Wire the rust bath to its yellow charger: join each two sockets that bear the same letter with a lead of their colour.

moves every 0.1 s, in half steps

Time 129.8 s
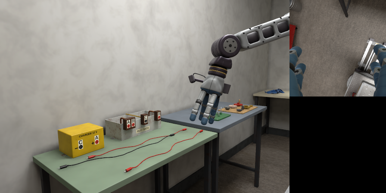C508 R550549437469595489540523589126t518426647i518574647m482574647r482426647e662470452

hold
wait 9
R500496500
R502486500e502486498
R502474498e501472496
R502460498e501460492
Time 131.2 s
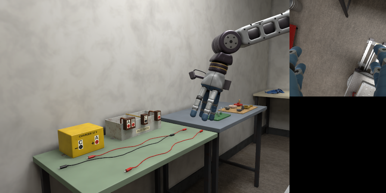C508 R550545437469594489540523589126t518426647i518574647m482574647r482426647e663467452

R500452500e503458491
R502446500e505458491
R500454498e503460491
R500458498e500460490
R500460500e502458489
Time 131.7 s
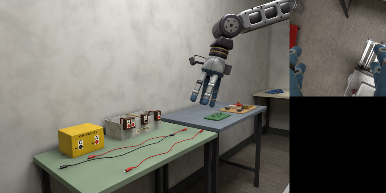C508 R550532436469595489540523589126t518426647i518574647m482574647r482426647e663456449

R502458500e502458489
R502458500e502458488
R500458500e502458488
R500456500e500458488
R500456500e500458486
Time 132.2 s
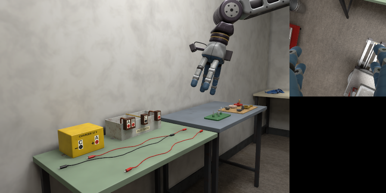C508 R551521436469595489540523589126t518426647i518574647m482574647r482426647e664445446

R500456500e500458486
R498458500e500458486
R498462502e498460484
R498472502e496462485
R496486503e494476491
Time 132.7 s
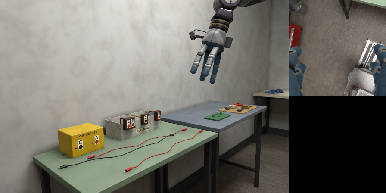C508 R550512437469595489540523589126t518426647i518574647m482574647r482426647e663435442

R496496503
hold
hold
hold
hold
B503500501
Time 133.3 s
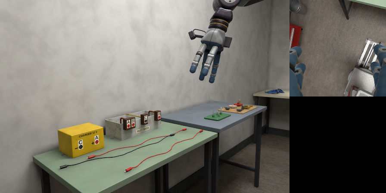C508 R550512437469594489540523589126t518426647i518574647m482574647r482426647e663434442

B511500504
B522500509
B533500514
B543500518
B551499521
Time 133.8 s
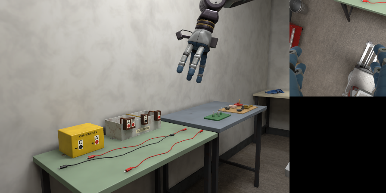C508 R537511440470594488536523590126t518426647i518574647m482574647r482426647e652433449

B558497524
B564496526
B568496528
B570494529
B569492529
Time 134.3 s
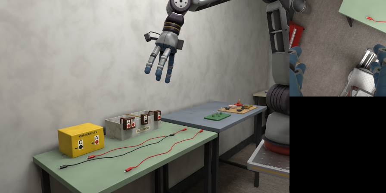C508 R511511447471594485527523593126t518426647i518574647m482574647r482426647e625434466

B567491528
B563491526
B557490524
B549490521
B541491517
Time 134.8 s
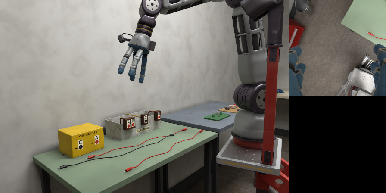C508 R488511453472594482519523595126t518426647i518574647m482574647r482426647e599434482

B532493513
B521495509
B510497505
hold
hold
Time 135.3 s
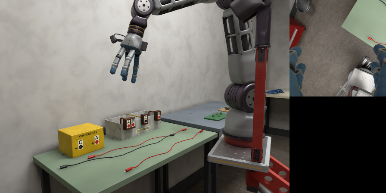C508 R483511454473594482516523596126t518426647i518574647m482574647r482426647e591433487

hold
hold
R493508505503500504500t500501500
R486520512505498507500t500504500i500496500m500496500r500504500
R477534522510496513500t500507500i500493500m500493500r500507500
R472542531515496516500t500509500i500490500m500490500r500510500
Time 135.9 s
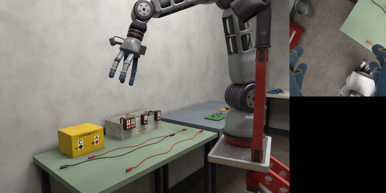C508 R480515457468594485514520597123t518431647i518569647m482569647r482431647e590434487

R466550540517496520500t500510500i500490500m500490500r500510500
R461556547520494521500t500508500i500490500m500490500r500510500
R461560551520494521500t500506500i500490500m500490500r500510500
R462560553519494519500t500505500i500489500m500489500r500511500
R462558555519492517500t500506500i500489500m500489500r500511500
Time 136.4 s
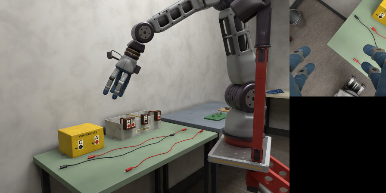C508 R470530469453588498507506600094t518443647i518553647m482553647r482447647e585435487

R462558555519490517500t500507500i500489498m500489498r500511498
R464560554517490516500t500508500i500489493m500489493r500511493
R464562552515490516500t500508500i500489489m500489489r500511489
R464562552512488514500t500508496i500490486m500490486r500510486
R464562552508484513500t500509492i500491490m500491490r500509490
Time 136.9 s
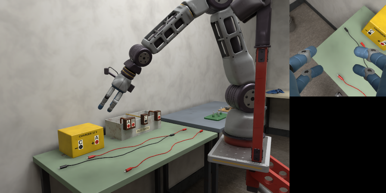C508 R460546483441581504497492600062t518456646i518534636m482534636r482466636e573438488

R462564553506484511500t500509490i500491495m500491495r500509495
R461566551506484509500t500509488i500490499m500490499r500510499
R461572549501482508500t500509492i500489500m500489500r500511500
R457576551497478507500t500508495i500495500m500495500r500505500
R456578554495476505500t500507498i500495499m500495499r500505499
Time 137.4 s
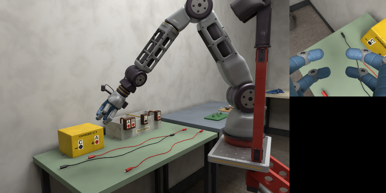C508 R450564496435576496481490598033t518471631i518520631m482520631r482480631e555446495

R458578553492474503500t500506500
R460578553490474504500t500505500i500498500m500498500r500502500
R460580555490474502500t500507500
R461578559490474502500t500502499i500498499m500498499r500502499
R461576563490472502500t500505497i500491496m500491496r500509496
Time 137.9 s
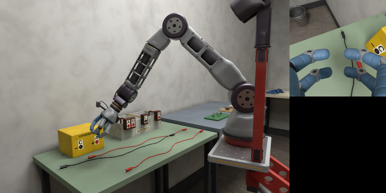C508 R439585510437573474459497591022t518480631i518518630m482518630r482482630e536463511

R464574564492472501500t500502500i500501500m500501500r500500501
R466572564494474503500i500503501m500503501r500497501
R470564555497478505500
R476556542499482504500
R484542525
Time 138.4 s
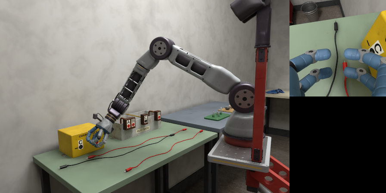C508 R431602524443570457440501580020t518482631i518518630m482518630r482482630e524485527

R492532513500496502500
R496516503
hold
hold
hold
R500500500
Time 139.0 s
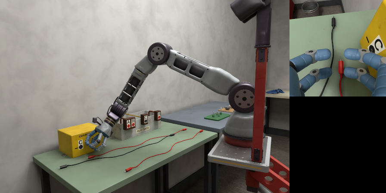C508 R430607525443570456439500579020t518482631i518518630m482518630r482482630e522489528

R500504502
R501508504
R501512504
R501512504
R501512504
